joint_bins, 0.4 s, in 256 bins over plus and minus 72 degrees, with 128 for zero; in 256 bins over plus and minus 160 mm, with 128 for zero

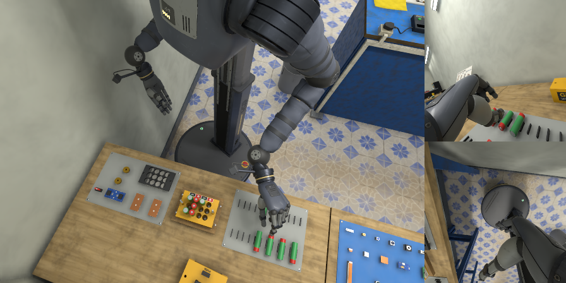R joints -45 9 0 122 39 -75 95, 175 -113 71, 9 92 -37, -8 -36 -93, 96, tips 15 -12 123, 21 106 124, 4 106 125, -13 107 122, -28 104 102. L joints -44 13 4 105 95 55 -44, 263 467 101, 55 46 -70, -21 -73 -65, 14, tips 15 -26 124, 15 -68 126, 7 -44 74, -10 -40 66, -22 -39 60. Torso joints 875. Base. Camera 424 392 847, -31 -30 -90, -68 73 -1

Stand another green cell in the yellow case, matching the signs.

128 128 128 128 128 128 128 255 128 128 128 128 128 128 128 128 128 128 128 128 128 128 128 131 129 138 129 166 128 140 38 128 128 128 128 128 128 128 128 128 128 128 128 128 128 128 128 128 128 128
